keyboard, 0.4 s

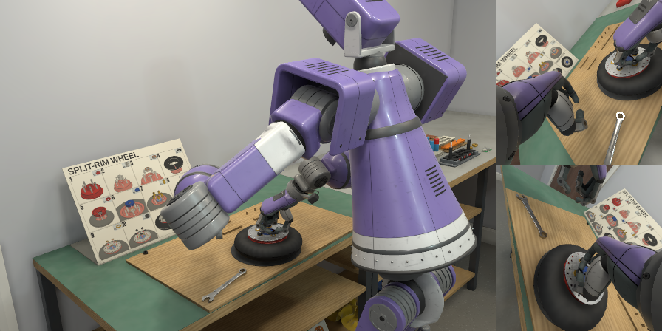R 42 642 1325, -6 99 12, -99 -7 8, 1, tips 17 35 105, 18 58 109, 6 44 64, -10 41 56. L -110 587 1217, 0 100 0, 24 0 -97, 9, tips 17 -30 106, 18 -64 108, 6 -43 74, -10 -40 66. Base. Camera 709, -1 31 95, 100 5 0

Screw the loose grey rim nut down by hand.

R> d3 k3 e41 j5 x1 thumb -1 0 1 index 0 -1 -1 middle 0 1 0
